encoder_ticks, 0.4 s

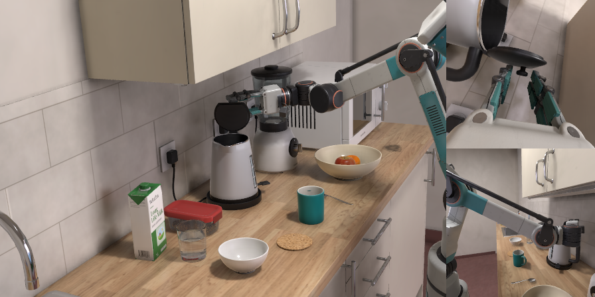R joints 22 26 116 86 66 -6, 799 -69 295, 73 68 -6, -4 13 99, 42. Torso joints 10. Camera -194 1740 815, 48 -82 -31, -87 -48 -6
2304,2348,3368,3030,2796,1980,42,10

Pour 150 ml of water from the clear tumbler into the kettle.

2345,2324,3376,3031,2837,1977,42,10
